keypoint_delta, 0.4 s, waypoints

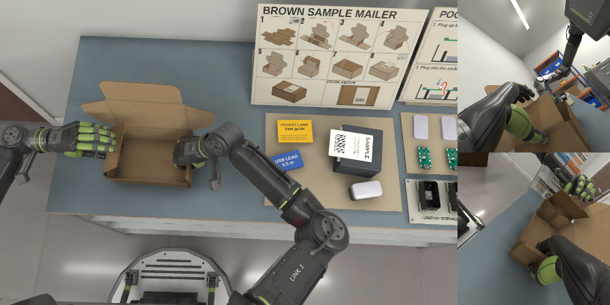R -103 977 278, 5 100 1, -100 5 7, 3, tips 16 42 121, 22 60 125, 4 61 124, -12 61 121, -28 80 109. L -314 886 290, 86 51 -5, -51 86 3, 83, tips 15 2 125, 21 -95 126, 4 -96 125, -12 -96 122, -28 -97 106. Base. Camera 1014, 0 95 31, 100 0 0

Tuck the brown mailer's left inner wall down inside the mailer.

R501512500499499498508499498t503524487i498481493m500492496r500498499l500500500 L506515500503496499498504500t500499500i500500500m500500500r500500500l500500500 B500500500
